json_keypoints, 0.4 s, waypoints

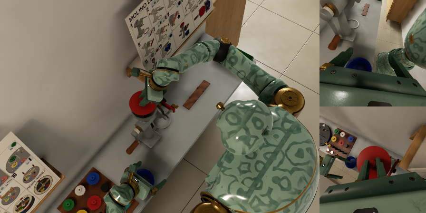R 515 19 1120, 37 31 -88, 64 -77 -1, 20. L 371 181 931, 0 -78 -62, -100 0 1, 110. Base. Camera -7 464 2315, 33 -34 -88, -79 -61 -7
{"right": {"points": [470.4, -18.5, 1225.3, 501.8, 34.5, 1120.4, 527.2, 3.8, 1120.1]}, "left": {"points": [371.3, 274.9, 1005.9, 305.9, 180.9, 931.8, 435.7, 180.8, 931.1]}, "base": [0.0, 0.0, 0.000]}

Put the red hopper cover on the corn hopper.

{"right": {"points": [475.0, -20.6, 1205.9, 512.9, 25.2, 1101.2, 525.7, 9.6, 1101.0]}, "left": {"points": [371.1, 274.8, 1005.8, 305.7, 180.8, 931.7, 435.5, 180.6, 931.0]}, "base": [0.0, -0.2, 0.000]}
